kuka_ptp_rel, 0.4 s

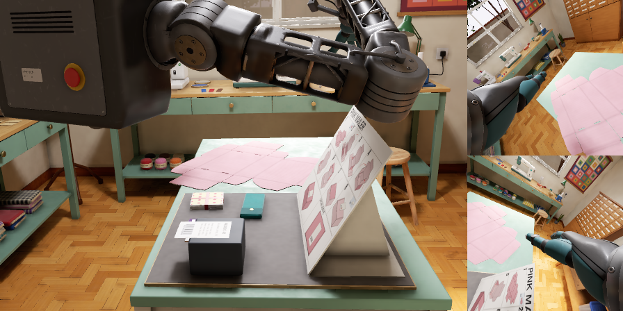R joints 27 70 -5 118 65 -86 28, 502 -396 1196, 0 0 -100, 100 0 0, 51, tips 79 73 92, 25 136 104, 4 143 112, -16 134 108. L joints 43 6 -19 103 8 -107 21, 601 136 1159, 0 0 -100, -100 0 0, 29, tips 55 -104 74, 27 -144 97, 5 -153 102, -17 -142 101. Torso joints 442. Base. Camera -690 -678 1362, 84 44 -31, 45 -89 -3

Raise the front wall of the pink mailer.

R: PTP_REL {A1 1.23, A2 -0.56, A3 -0.94, A4 0.12, A5 -0.11, A6 -0.49, A7 -0.04}
R: GRIP(30.0)
R: SET_thumb({thumb_x -6.6, thumb_y 5.4, thumb_z -2.2})
R: SET_index({index_x 0.4, index_y 3.0, index_z -2.6})
R: SET_middle({middle_x -0.4, middle_y 3.5, middle_z -3.6})
R: SET_ring({ring_x -0.7, ring_y 6.0, ring_z -6.0})
L: PTP_REL {A1 0.05, A2 0.25, A3 -0.17, A4 -0.11, A5 0.41, A6 0.23, A7 0.04}
SET_torso({t1 -1.3})
